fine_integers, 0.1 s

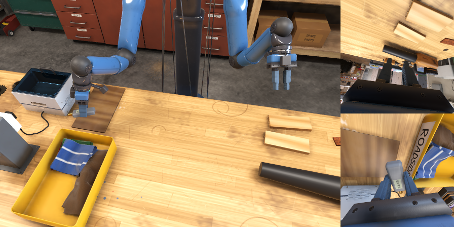R 592 -376 1004, 23 -19 -96, 93 32 16, 35. L 462 423 1114, 70 12 -71, -17 98 0, 30. Camera 1181 131 1799, -61 -13 -78, -16 99 -4
59152,-37566,100388,16761,22975,-238,3543,46163,42254,111438,-2066,23469,817,3021

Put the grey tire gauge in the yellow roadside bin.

60781,-37635,101500,14896,24373,-102,3177,46129,42272,111443,-2068,23467,815,3021
